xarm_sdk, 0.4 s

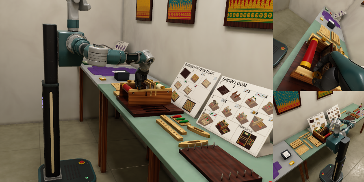R 409 -299 942, 0 0 -100, 15 99 0, 17, tips 14 26 124, 24 55 125, 11 61 125, -10 43 56, -22 42 51. Base. Camera -189 -1878 1348, 34 91 -25, 94 -34 5
arm.set_servo_cartesian([409.3, -299.0, 941.8, 179.9, -0.2, 171.6])
arm.set_gripper_position(147)
arm.move_thumb(14.1, 26.2, 124.0)
arm.move_index(24.3, 54.9, 124.8)
arm.move_middle(10.7, 60.7, 125.1)
arm.move_ring(-9.9, 43.4, 55.5)
arm.move_little(-21.9, 42.0, 51.1)
base.move(0.0, 0.0, 0.0)

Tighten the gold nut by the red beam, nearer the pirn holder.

arm.set_servo_cartesian([410.0, -299.5, 941.3, 180.0, -0.2, 171.3])
arm.set_gripper_position(153)
arm.move_thumb(13.6, 25.0, 124.1)
arm.move_index(24.6, 55.3, 124.8)
arm.move_middle(11.0, 61.9, 125.2)
arm.move_ring(-10.0, 43.7, 55.3)
arm.move_little(-21.6, 42.0, 51.2)
base.move(-0.2, 0.1, 0.0)
